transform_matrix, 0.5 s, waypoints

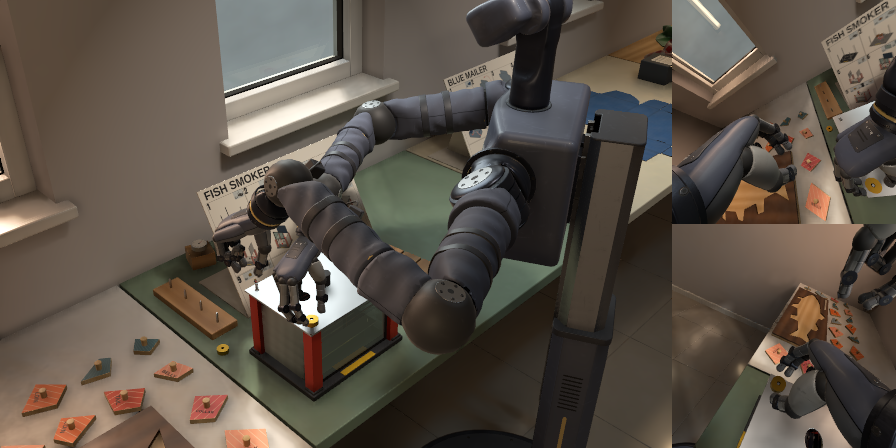R 360 308 199, -28 14 -95, 43 90 0, 32, tips 15 23 125, 24 70 125, 6 70 125, -10 40 66, -22 39 59. L 441 380 331, 0 -1 -100, -98 18 0, 22, tips 15 -28 124, 24 -66 125, 7 -66 125, -10 -40 66, -22 -39 60. Base. Camera -74 1307 1062, 30 -79 -53, -94 -35 -1
right matrix: -0.859 0.429 -0.279 0.360 0.407 0.903 0.135 0.308 0.310 0.003 -0.951 0.199; gripper: 0.032; thumb: 0.015 0.023 0.125; index: 0.024 0.070 0.125; middle: 0.006 0.070 0.125; ring: -0.010 0.040 0.066; little: -0.022 0.039 0.059
left matrix: -0.180 -0.984 -0.004 0.441 -0.984 0.180 -0.006 0.380 0.007 0.003 -1.000 0.331; gripper: 0.022; thumb: 0.015 -0.028 0.124; index: 0.024 -0.066 0.125; middle: 0.007 -0.066 0.125; ring: -0.010 -0.040 0.066; little: -0.022 -0.039 0.060
base: 0.000 0.000 0.000

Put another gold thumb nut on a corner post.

right matrix: -0.859 0.430 -0.280 0.361 0.408 0.903 0.136 0.308 0.311 0.002 -0.950 0.213; gripper: 0.033; thumb: 0.015 0.022 0.125; index: 0.024 0.071 0.125; middle: 0.006 0.072 0.125; little: -0.021 0.039 0.059
left matrix: -0.180 -0.984 -0.004 0.441 -0.984 0.180 -0.006 0.380 0.006 0.003 -1.000 0.331; index: 0.024 -0.065 0.125; little: -0.021 -0.039 0.060
